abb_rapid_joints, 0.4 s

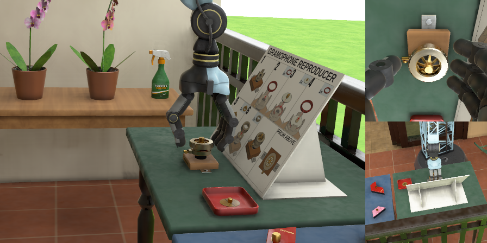R joints 35 42 5 108 -7 30 -10, 602 -328 65, 0 0 -100, 96 -26 0, 69, tips 0 -48 176, 30 45 178, 0 45 178, -30 44 178. Torso joints 479. Camera -1 -1462 453, 42 87 -26, 90 -42 5
MoveAbsJ [35.4,42.3,5.4,108.0,-7.3,30.3,-9.8], vmax, fine, tool0;
g_MoveTo 69.2;
Set_thumb [0.0,-47.5,175.9];
Set_index [30.3,44.8,178.3];
Set_middle [0.0,44.9,178.1];
Set_ring [-30.3,44.4,178.4];
Set_torso [479.1];

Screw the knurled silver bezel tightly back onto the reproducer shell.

MoveAbsJ [45.1,43.8,17.8,107.7,-23.2,32.4,-47.1], vmax, fine, tool0;
g_MoveTo 68.1;
Set_thumb [0.0,-47.0,175.9];
Set_index [30.3,44.7,178.4];
Set_middle [0.0,44.8,178.1];
Set_ring [-30.3,44.3,178.4];
